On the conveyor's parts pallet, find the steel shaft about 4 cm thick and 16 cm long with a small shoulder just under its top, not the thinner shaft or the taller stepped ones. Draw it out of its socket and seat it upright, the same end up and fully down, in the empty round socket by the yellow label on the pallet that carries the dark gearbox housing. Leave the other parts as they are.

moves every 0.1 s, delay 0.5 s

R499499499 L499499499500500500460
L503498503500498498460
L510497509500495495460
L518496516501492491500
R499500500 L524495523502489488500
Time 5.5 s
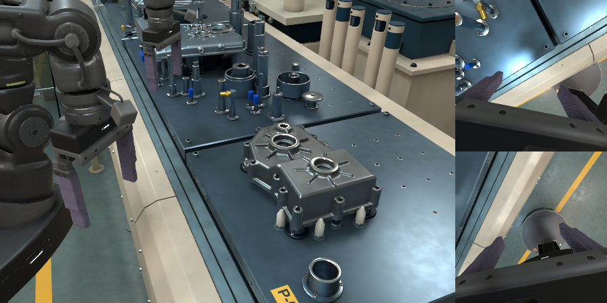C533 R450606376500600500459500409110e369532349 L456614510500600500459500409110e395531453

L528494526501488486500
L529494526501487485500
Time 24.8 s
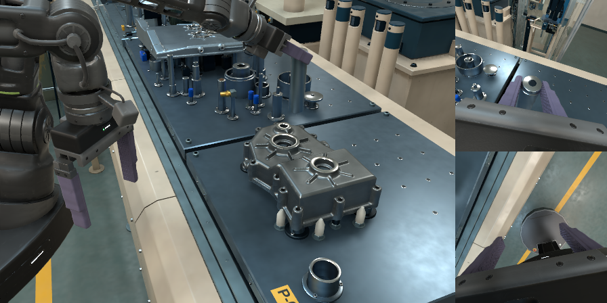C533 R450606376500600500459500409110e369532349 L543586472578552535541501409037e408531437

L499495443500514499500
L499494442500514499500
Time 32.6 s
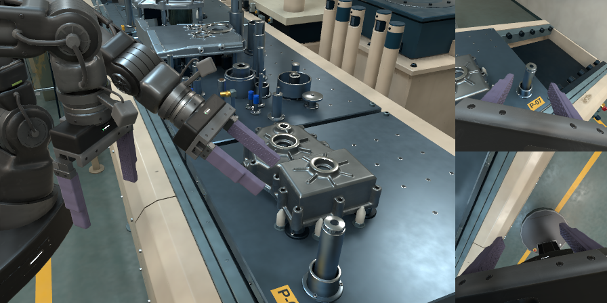C533 R450606376500600500459500409110e370532349 L514599382578553467461500408070e390529436

hold
hold
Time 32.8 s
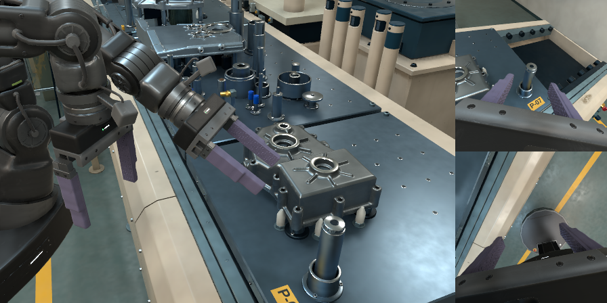C533 R450606376500600500459500409110e370532349 L514599382578553467461500408070e390529436

hold
hold
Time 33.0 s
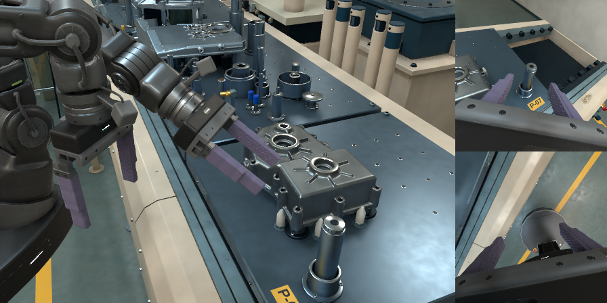C533 R450606376500600500459500409110e370532349 L514599382578553467461500408070e390529436

hold
hold
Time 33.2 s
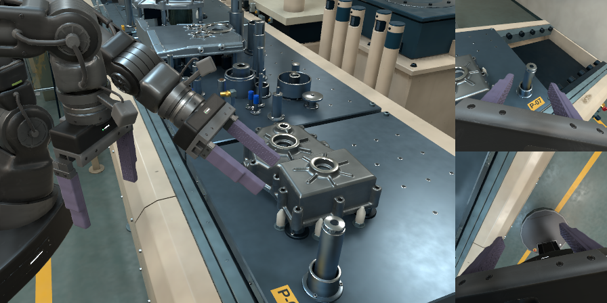C533 R450606376500600500459500409110e370532349 L514599382578553467461500408070e390529436

done
